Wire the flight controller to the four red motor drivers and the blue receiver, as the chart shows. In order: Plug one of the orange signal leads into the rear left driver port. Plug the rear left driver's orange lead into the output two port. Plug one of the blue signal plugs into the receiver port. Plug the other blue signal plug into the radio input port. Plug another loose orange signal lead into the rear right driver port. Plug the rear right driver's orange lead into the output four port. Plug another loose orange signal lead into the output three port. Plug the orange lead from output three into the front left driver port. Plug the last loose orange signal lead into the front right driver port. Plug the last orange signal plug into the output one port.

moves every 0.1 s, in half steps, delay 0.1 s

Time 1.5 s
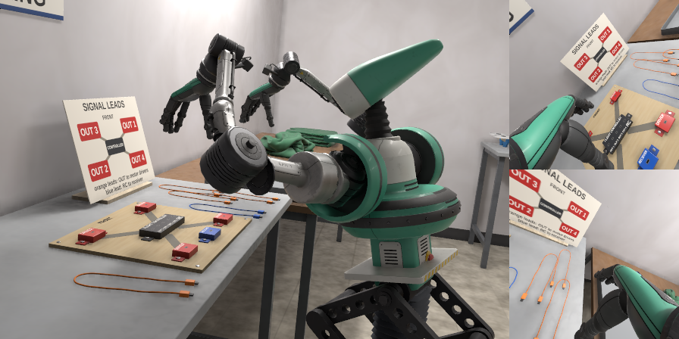C510 R507539677500600500419500559096t515488623i521606624m504606625r487607622l472604602e597534683 L467537564499600500580500440096t515512623i521394624m504394625r487393622l472396602e495539480

hold
B499502503
B495509510
B491517519
B486525528
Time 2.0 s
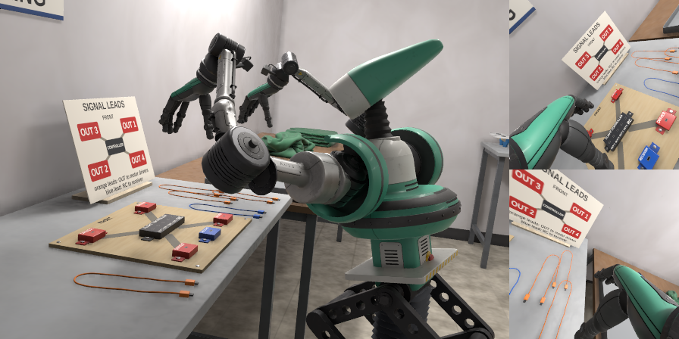C510 R505539674500600499418500558096t515488623i521606624m504606625r487607622l472604602e595534681 L467537560499600499581500441096t515512623i521394624m504394625r487393622l472396602e496539477

B482532537
B478538543
B476542547
R502498498 B475544550
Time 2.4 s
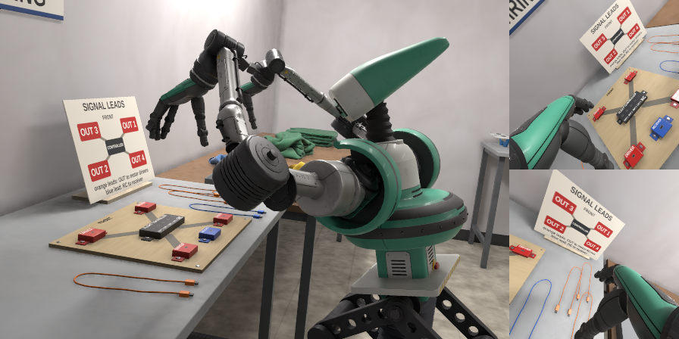C510 R490539645500600500412500548096t515488623i521606624m504606625r487607622l472604602e581534666 L466537527499600500587500451096t515512623i521394624m504394625r487393622l472396602e503539452

B475544551
B475542550
B477540546
B480535541
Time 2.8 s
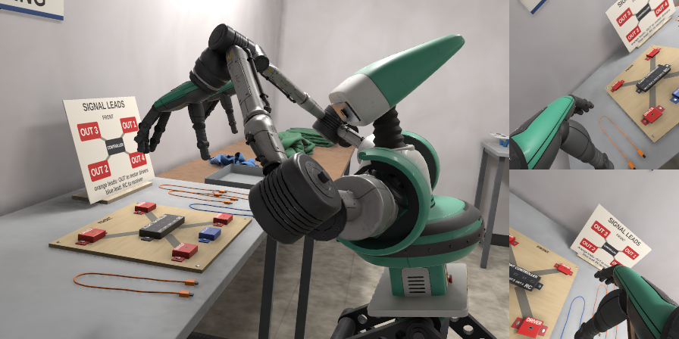C510 R476539606500600500406500534096t515488623i521606624m504606625r487607622l472604602e563534640 L470537486500600500593500464096t515512623i521394624m504394625r487393622l472396602e519539418

B483529534
B487522526
B492515517
hold
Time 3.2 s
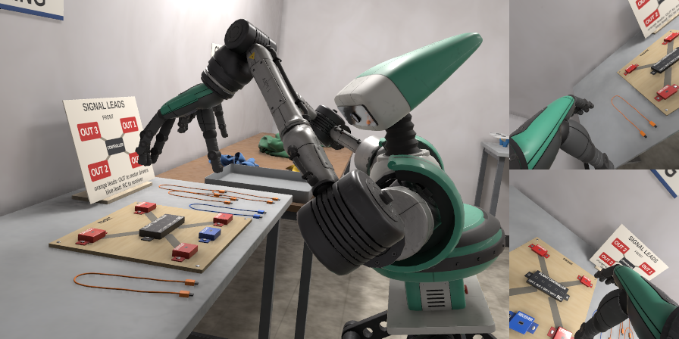C510 R472538581500600500403500525096t515488623i521606624m504606625r487607622l472604602e554534621 L476537461499600500596501473096t515512623i521394624m504394625r487393622l472396602e532539395

hold
L499498508
hold
hold
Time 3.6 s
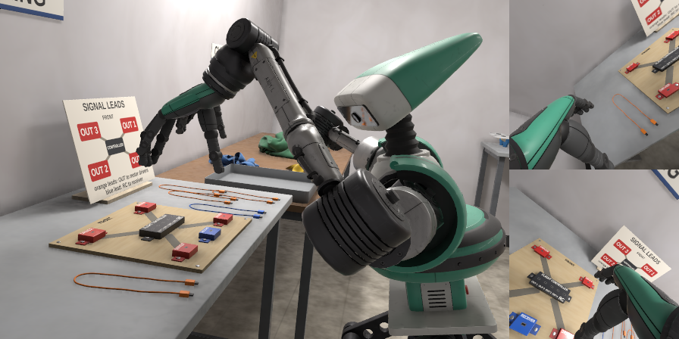C510 R471539581500600500403500525096t515488623i521606624m504606625r487607622l472604602e553534619 L476537461500600499596500474096t515512623i521394624m504394625r487393622l472396602e534539393

hold
hold
hold
hold
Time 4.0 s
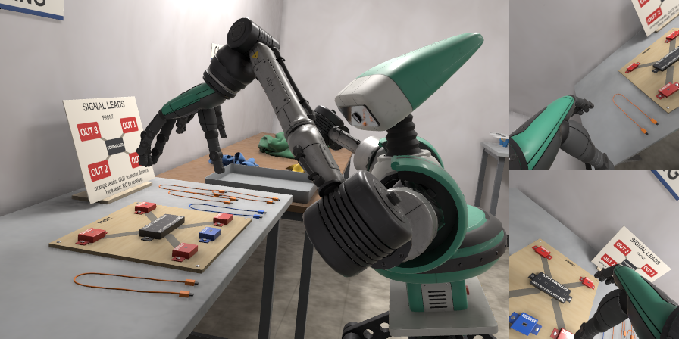C510 R471539580500600500403500525096t515488623i521606624m504606625r487607622l472604602e553534619 L476537460499600500596500474096t515512623i521394624m504394625r487393622l472396602e534539392

hold
E498500
E481502
E452506
E420510
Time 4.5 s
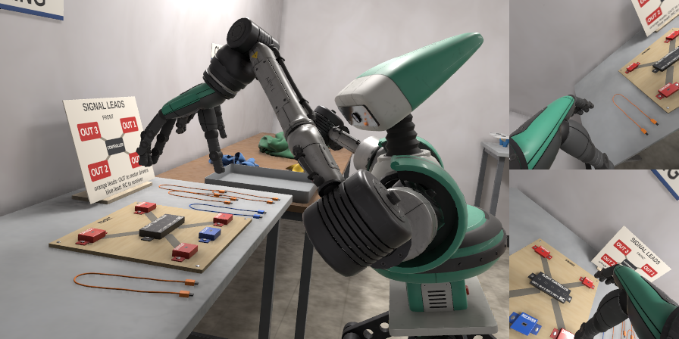C510 R471539580500600500403500525096t515488623i521606624m504606625r487607622l472604602e553534619 L476537460499600500596500474096t515512623i521394624m504394625r487393622l472396602e534539393

E401512
E403511
E427508
hold
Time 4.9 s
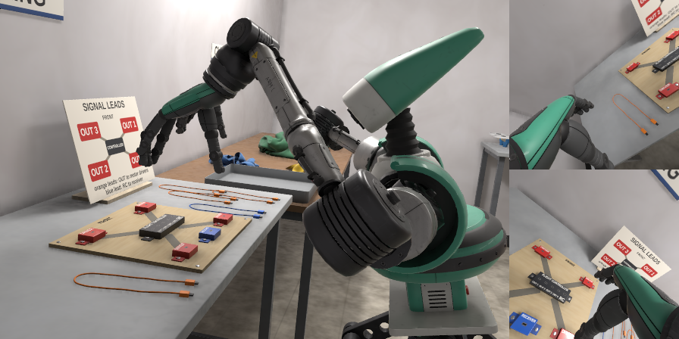C510 R471539580500600500403500525096t515488623i521606624m504606625r487607622l472604602e553534619 L476537460499600500596500474096t515512623i521394624m504394625r487393622l472396602e534539393

hold
hold
hold
hold
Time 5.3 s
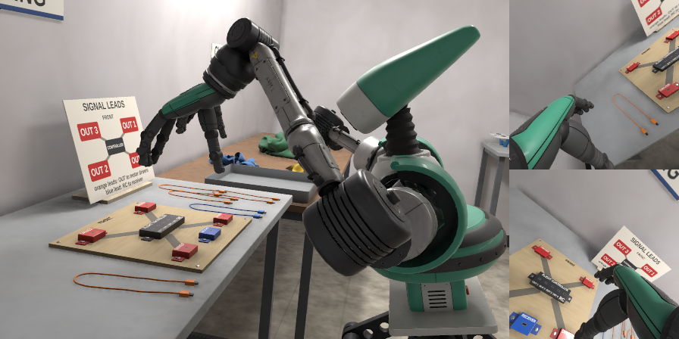C510 R471539580500600500403500525096t515488623i521606624m504606625r487607622l472604602e553534619 L476537460499600500596500474096t515512623i521394624m504394625r487393622l472396602e534539393

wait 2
Lm500501500
Li498500500m500515500r500508501l500502501
Li496500500m500547485r500538496l502520507
Li495500500m501555465r502563471l505551498
Lm502541453r502553450l507562471
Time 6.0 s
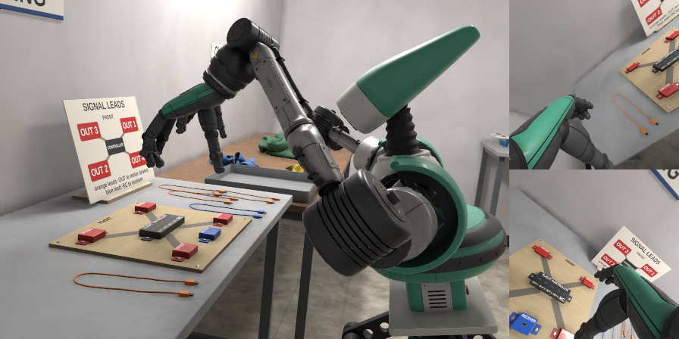C510 R471539580500600500403500525096t515488623i521606624m504606625r487607622l472604602e553534619 L476537460499600500596500474086t515512623i518395624m504428618r487419621l473409608e534539393

Li498500500m502517465r502526452l505541452
Lm501505483r501505473l502514464
Ll500500483
hold
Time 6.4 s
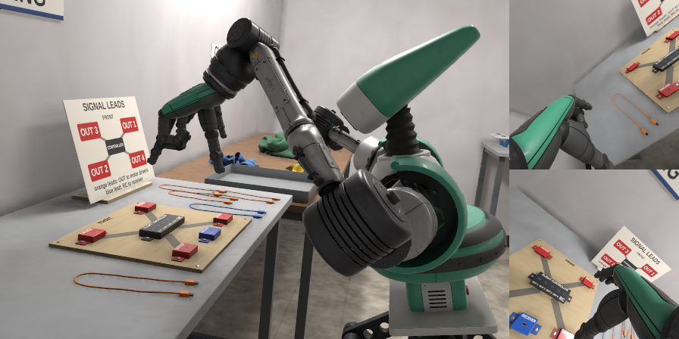C510 R471539580500600500403500525096t515488623i521606624m504606625r487607622l472604602e553534619 L476537460499600500596500474072t515512623i515395624m506456576r490460568l478462564e534539393

Rm500499500 Lm500500499r500499499l500499497
Ri498500500m500485500r500492501l500499501 Lr500499499l501500498
Ri496500500m500453485r500462496l502480507 Ll501499499
Ri495500500m501445465r502437471l505448498
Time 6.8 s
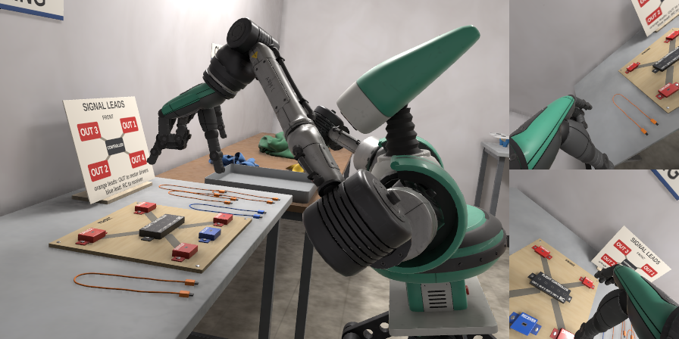C510 R471539580500600500403500525096t515488623i520606624m504596625r487601622l472603603e553534619 L476537460499600500596500474072t515512623i515394624m506456574r490460566l479461560e534539393

Rm502459453r502447450l507438471
Ri498500500m502483464r502474452l505459452
Rm501495483r501496473l502486462
Rm501498495l500500483
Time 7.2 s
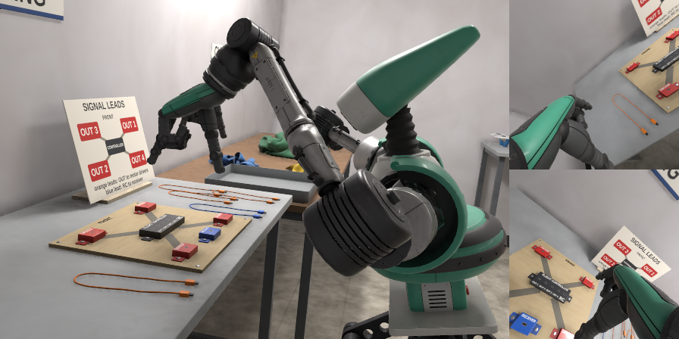C510 R471539580500600500403500525072t515488623i516605624m506545577r489540572l479538570e553534619 L476537460499600500596500474072t515512623i515394624m506456574r490460566l479461560e534539393

hold
R501502497497502499500t500505501i500495501r500500499l501501498 L501502502500498500500t500495501i500505501
R502504495497506497500t500511501i500489501r500500499 L500508506500492500500t500489502i500510502
R506510489491512495500t500512501i500488501 L501520513500482500500t500488501i500512501
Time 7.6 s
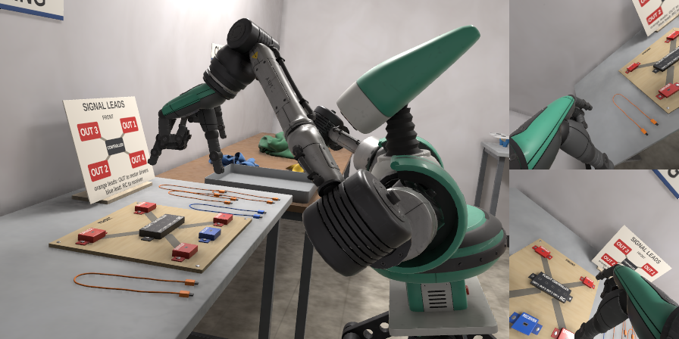C510 R471539580501600499403501526067t515491624i516602625m507543575r490540567l479539561e552534619 L476537460499600500597501475067t515509624i515398625m506456574r490460566l479461560e534539393

R508516482487520490500t500511499i500487495l500500499 L501530519500474500500t500489499i500513495
R510522477482526488500t500510494i500487487 L503538525500468500500t500490494i500511491
R511524474482528488500t500512486i500487483 L502540527500464500500t500489488i500512484
R513526473482528488500t501511484i501490488 L503542529500462500500t501489484i501511487
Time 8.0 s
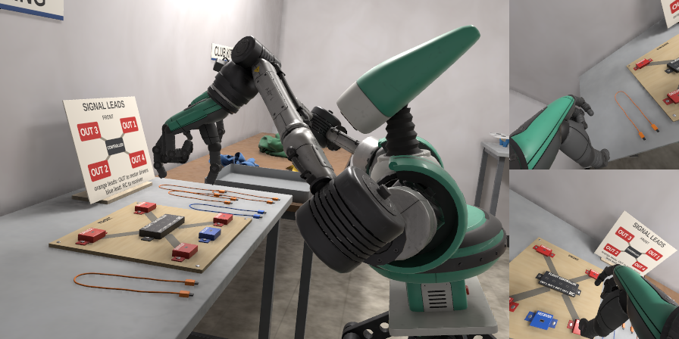C510 R473543575507599488409511540041t515507621i516582616m507543575r490540566l479539560e551534617 L477544464499600500600501495043t515494621i516415619m506456574r490460566l479461560e532538394

R513526473480528487500t501510488i501490495e496494495 L503542529500462500500t501490488i501510492
R511524474480530487500t501512494i501490499e498488494 L502542527500462500500t501488493i501510498
R512524476481530486500t501510498i501495500e499494496 L502544527497462499500t501490497i501506499
R513526473481528486500t501509500i501495500e502494499 L503542529499462498500t500496499i501505500
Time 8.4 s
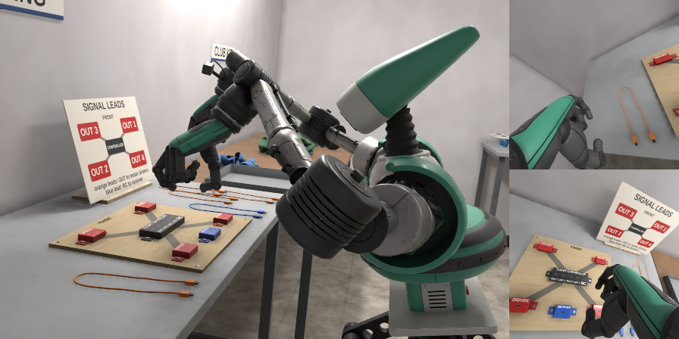C510 R476549568512595470423528558018t517523607i517569608m507543575r490540566l479539560e549534616 L477555471500600500596500527019t517478607i517430608m506456574r490460566l479461560e524535400

R513526473480528487500t500501499i501495498m500500499r500500499l500500499e499496498 L503542529500462500500i501503500
R514524475480528487500t499495500i500498500r500500499l501500500 L502544527500462500500t500501500i500503500e468480539
R514526475480528487500t500499500i500499500r500500501l501500500 L503542529500462500500t500498500e473468541
R513528473480528487500t500503500r500500501 L503542529500460500500t501496500e476460544
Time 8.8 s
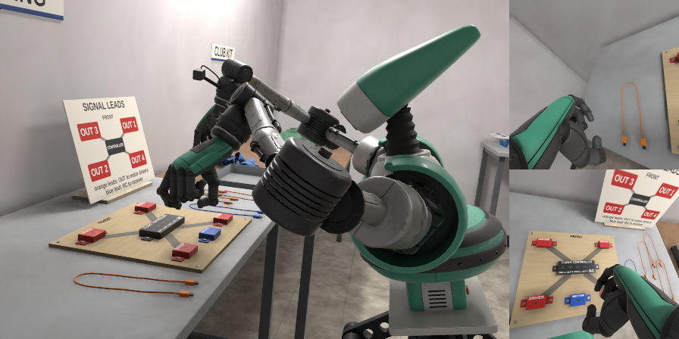C510 R479554562514589456438543566017t517523606i518566607m507543574r490540565l479539559e549534616 L478563476500600500587500549017t517477607i518433608m506456574r490460566l479461560e519532405

R513524473480528487500m500500501 L503540529500462500500t500499499i500502499l500500499e479456549
R515526473481528486500t500504499i500496499m499500500r500500499 L502542527500462500500t500495498i501506498m500500498r500500498l500500498e481458550
R516526474481528486500t501510496i502489495m500500497r500500497l500500498 L502542527500462500500t499500500i500501500m501500500r500501500l500501500e483456556
R513528478480528487500t500501500i500499500m500501500r500500499l499500500 L502542527500462500500t500496499i500503499m500500499r500500499l500500499e485460560
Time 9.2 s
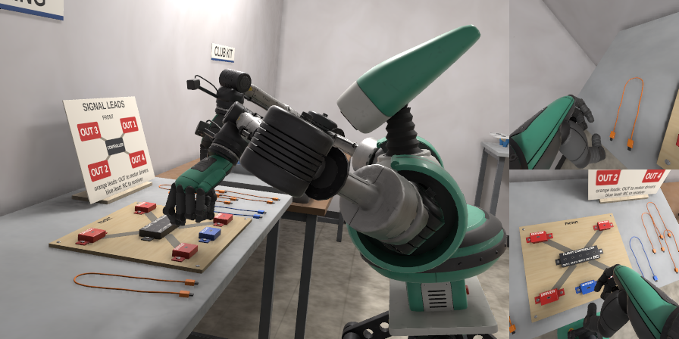C510 R482559556512580441458558570011t517528606i518564607m506543574r490540566l479539559e548537617 L478573482500600499569500572011t517473605i518437607m506456573r490460565l479461559e514523416

R512526480480528488500i499504501r500500501l500500501 L501540530500462500500t500500501i499497501m500500501r500500501l500500501e486460563
R510526487485522489500i499507503m500500502 L501542525500462500500e485474560
R506518493491516493500t500498501 L502542521500462500500e479494551
R501512497494508496500 L501546514502462499500e477510539
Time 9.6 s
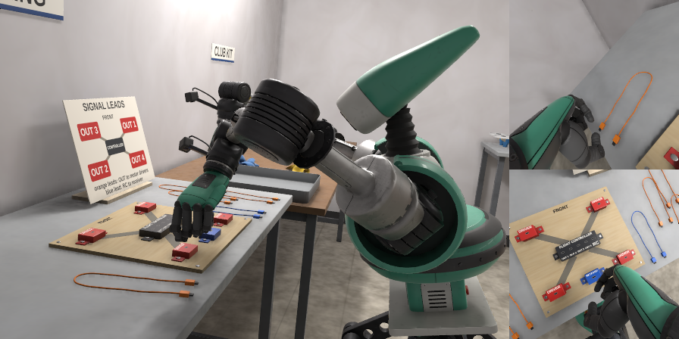C510 R484564552506571430476569568011t517529606i518565607m506544574r490540566l479539560e549541618 L478582488500600499546500589011t517472606i517435608m506457574r490460566l479461560e511516429

L500546506502464499500e480514531
R500500500 L501540502500472500500
R502500499500500500500 L502528499500480500500
L502514499500488500500
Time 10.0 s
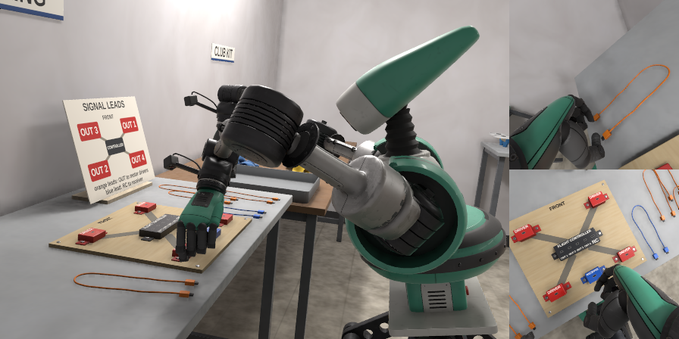C510 R484565552505569428478571567011t517528606i518566608m506543574r490540566l479539560e549543619 L478591489501600500524500597012t517472606i517434608m506457574r490460566l479461560e506518436

hold
L500500500
hold
hold
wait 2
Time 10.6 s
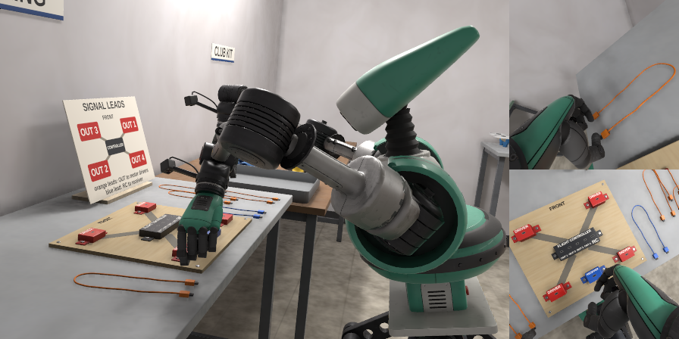C510 R484565552505569428478571567011t517528606i518566608m506543574r490540566l479539560e549543619 L478592489501600500521500598012t517472606i517434608m506457574r490460566l479461560e505519437

hold
L503512501501500502500
L507526502501502504500
L510538503501504504500
L510544503501504504500
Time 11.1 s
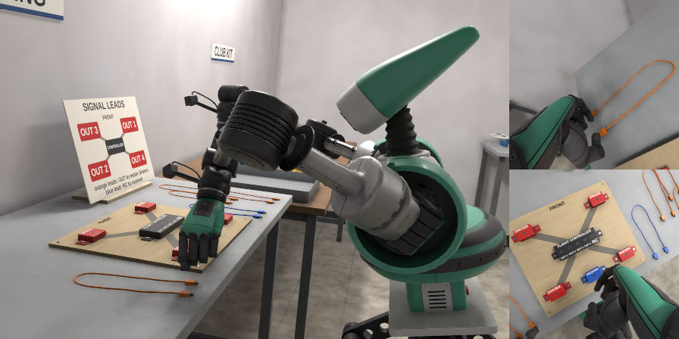C510 R484565552505569428478571567011t517528606i518566608m506543574r490540566l479539560e549543619 L479596490499600501522500598012t517472606i517434608m506457574r490460566l479461560e505520437

L504542500
L503532501
L500520500
L500510500
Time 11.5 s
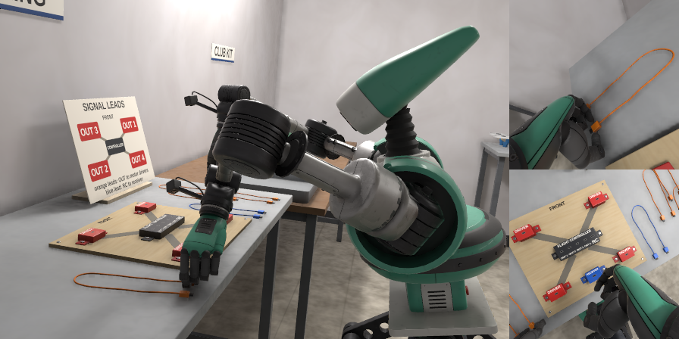C510 R484565552505569428478571567011t517528606i518566608m506543574r490540566l479539560e549543619 L480604490498600501523500597012t517472606i517434608m506457574r490460566l479461560e503524438

L500504500
hold
Li500499501
hold
Lt501498500i500502501
Lt500495500i500504501
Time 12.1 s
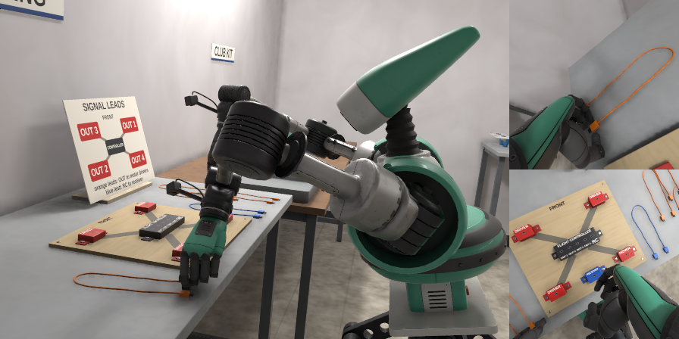C510 R484565552505569428478571567011t517528606i518566608m506543574r490540566l479539560e549543619 L480605490498600501523500597012t517472606i518434607m506457574r490460566l479461560e502524439

hold
Li500504501
Li500504500
Lt500499500i500505500
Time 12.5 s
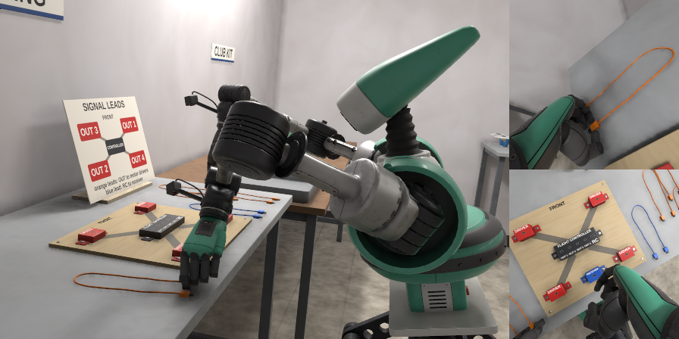C510 R484565552505569428478571567011t517528606i518566608m506543574r490540566l479539560e549543619 L480605490498600501523500597005t517467606i518438607m506457574r490460566l479461560e502524439

Lt501498500
Lt500497500i500502501
Lt500499499i500501500r500500499l500500499
Lt501497498i501504498m500500497r500500497l500500497
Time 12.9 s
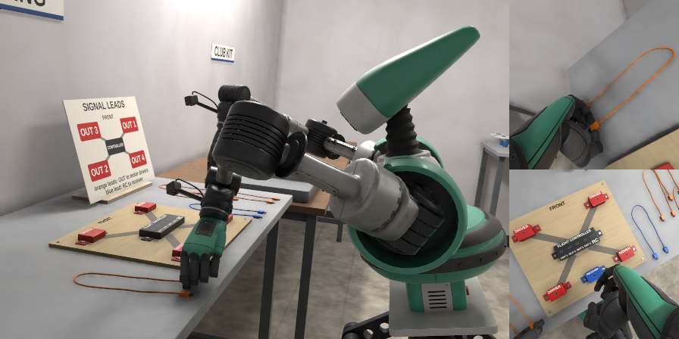C510 R484565552505569428478571567011t517528606i518566608m506543574r490540566l479539560e549543619 L480605490498600501523500597003t517466607i518440608m506457574r490460566l479461560e502524439

Lt501494496i501507496l501500497
Li501506497m500500497r500500497
Lt501494497i501507497m500500497r500500497l501499497
Li501507498m500500497
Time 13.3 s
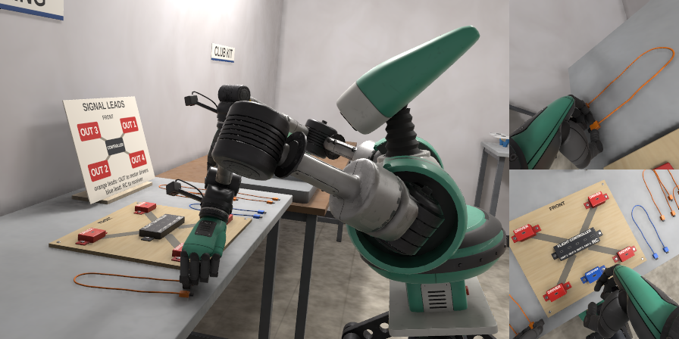C510 R484565552505569428478571567011t517528606i518566608m506543574r490540566l479539560e549543619 L480605490498600501523500597002t517466605i518441606m507456571r490460563l479461557e502524439

Lm500500497r500500497
Lm500500497r500500497l500500498
L502500499
L500496500t500493497m500500497r500499497l500500498
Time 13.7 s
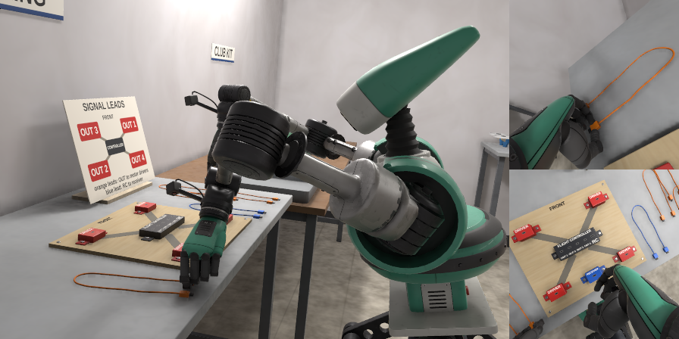C510 R484565552505569428478571567011t517528606i518566608m506543574r490540566l479539560e549543619 L480605490498600501523500597002t518466606i518442607m507456567r490460559l479460554e502524439

R499500503 L501488502
L501478502500502500500
R500498500500502500500 L500466506501506504500t501493497m500499498r499499499l500499499e509482496
R502498499 L500458515505512507500e513476495
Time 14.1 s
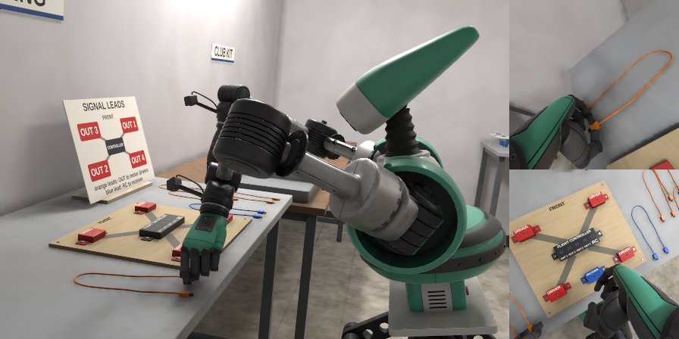C510 R483565552505569428478571567011t517528606i518566608m506543574r490540566l479539560e549543619 L480602490498600501524500597002t517466606i518442608m507456564r490459557l479460552e503523438

L499454524509520512500e516474492
L498454533512526515500i501507496r500498499l500499499
L498452538513530516500
L498454538514532518500
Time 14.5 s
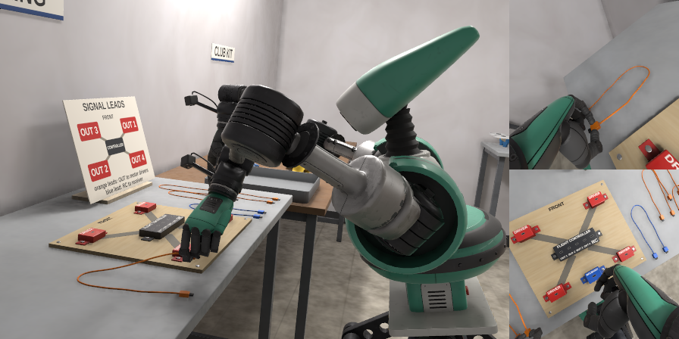C510 R484565552505569428479571567011t517528606i518566608m506543574r490540566l479539560e550543619 L479592496489599509539496592002t517466606i518442608m507455563r490458556l478458551e506518436

L498454539514532518500
L497456540514532518500
R500500500 L495464543514532518500
L493472548516532518500e508492493
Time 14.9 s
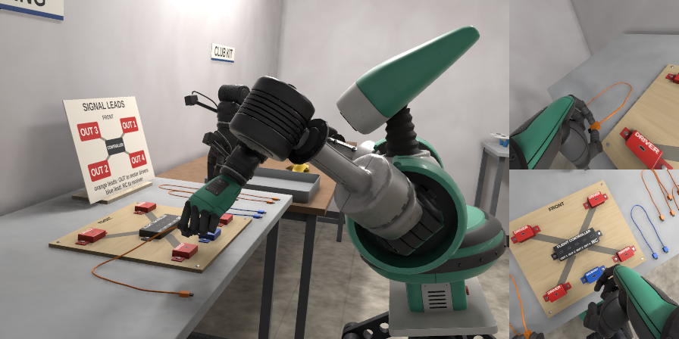C510 R484565552505569428479571567011t517528606i518566608m506543574r490540566l479539560e550543619 L478582505480595522561494579002t517466606i518442607m507455563r490457556l478458551e509515433

L493480554516532518500e504494499
L494486556514532518500e501496502
L494490556514530518500
L492488557516530518500
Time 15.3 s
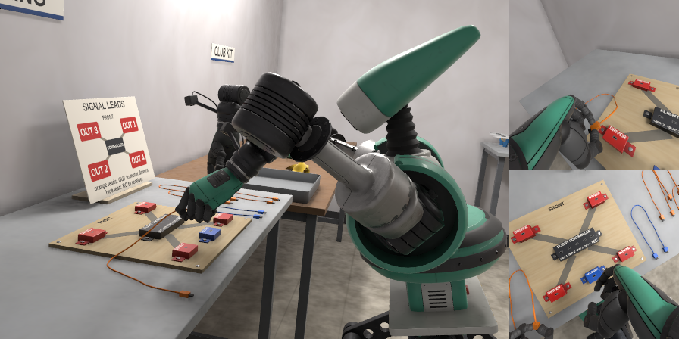C510 R484565552505569428479571567011t517528606i518566608m506543574r490540566l479539560e550542619 L477578518475589537578496562002t517466606i518442607m507455563r490457556l478458551e510514433

L492488557516532518500
L492488557514532518500
L492488557514532518500e494506502
L492488557516532518500e494508502
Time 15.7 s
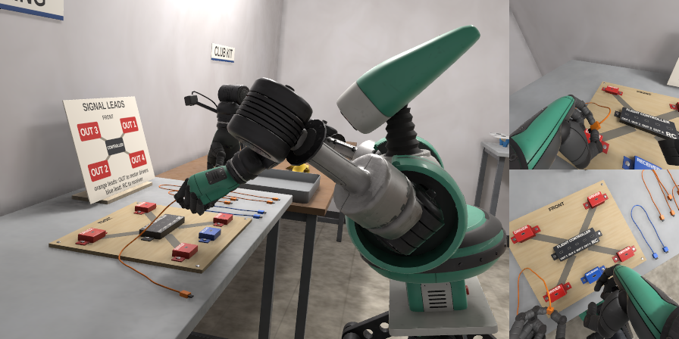C510 R484565552505569428479571567011t517528606i518566608m506543574r490540566l479539560e550542619 L475576531474582552591502542002t517466606i518442607m507455563r490457556l478458551e508516434

L491488553516530518500e492514501
L491492549513528516500e490516502
L493494537510522513500
L494496524507514508500
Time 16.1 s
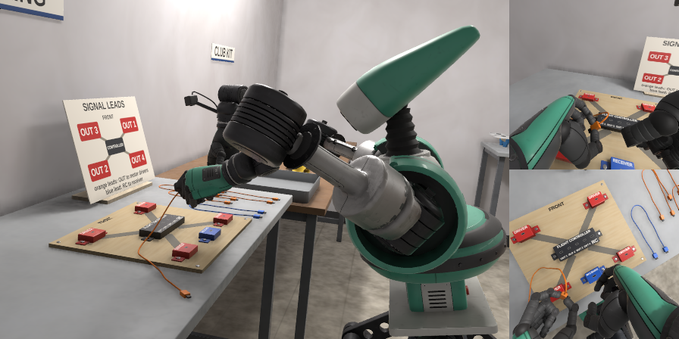C510 R484565552505569428479571567011t517528606i518566608m506543574r490540566l479539560e550543619 L473573542478573564597510522002t517466606i518442607m507455563r490457556l478458551e507518435

L498496512504506505500
hold
hold
hold
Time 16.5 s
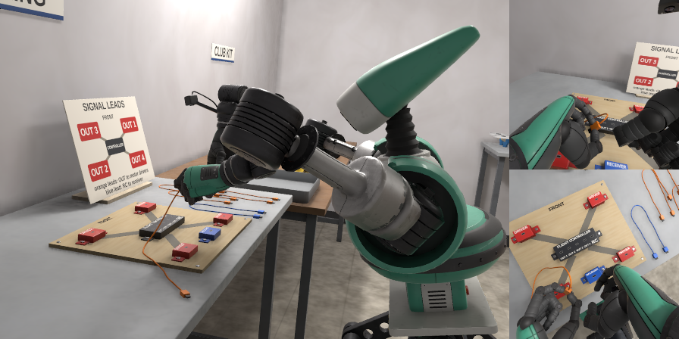C510 R484565552505569428479571567011t517528606i518566608m506543574r490540566l479539560e550543619 L473572545478571567598512518002t517466606i518442607m507455563r490457556l478458551e506519435

hold
L500500500
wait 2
R491502493
R479506485498498501500
R466512475494498500500
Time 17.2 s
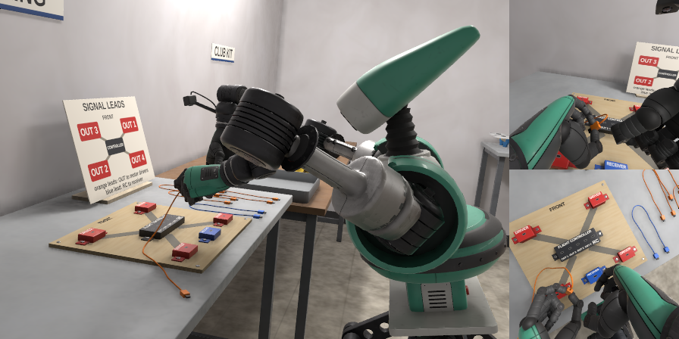C510 R482566551505569428479571567011t517528606i518566608m506543574r490540566l479539560e549543618 L473573545478571567598512518002t517466606i518442607m507455563r490457556l478458551e506519435

R460514469494498500500
R463514467496498501500
R472514472
R484512481498500501500
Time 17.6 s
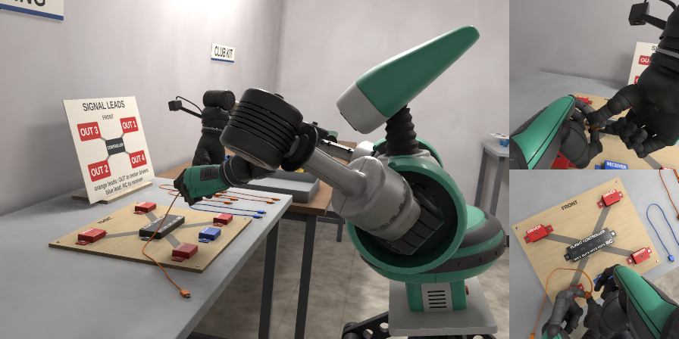C510 R474569545506567426477573564011t517528606i518566608m506543574r490540566l479539560e543544613 L473573545478571567598512518002t517466606i518442607m507455563r490457556l478458551e506519435

R495508487
R500504494
hold
hold
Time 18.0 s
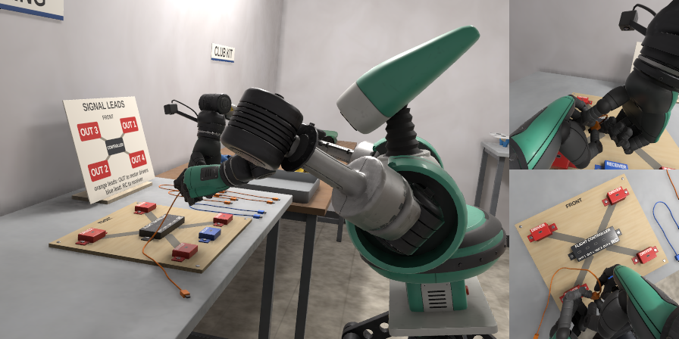C510 R473570542506566425477574564011t517528606i518566608m506543574r490540566l479539560e541545611 L473573545478571567598512518002t517466606i518442607m507455563r490457556l478458551e506519435

R502500499t500503500i500497500
R501502497t500505500i500495500
Ri500495500
Ri500495500
R500498500i500495500
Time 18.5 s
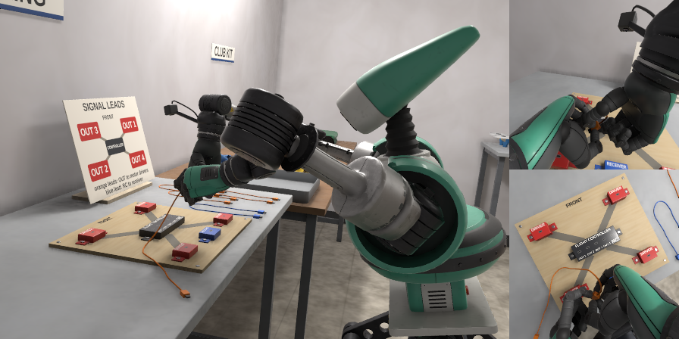C510 R473571542506566425477574564005t517533606i518561608m506543574r490540566l479539560e541545611 L473573545478571567598512518002t517466606i518442607m507455563r490457556l478458551e506519435

Rt500502500i500495500
Rt500502500i500500499
Rt500503500i500501499
Rt500503500
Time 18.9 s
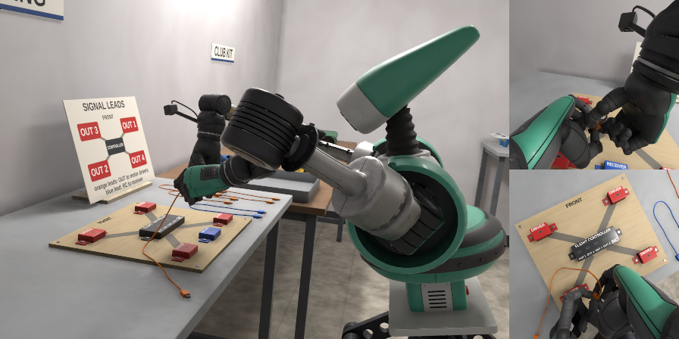C510 R473571542506566425477574564001t517535606i518559608m506543574r490540566l479539560e541545611 L473572545478571567598512518002t517466606i518442607m507455563r490457556l478458551e506519435

Rt500503500
Rt500503500
hold
Rt500502500
Rt501502498i501496498r500500499l500500499
Rt502511492i503487493m500500497r500500497l500500498
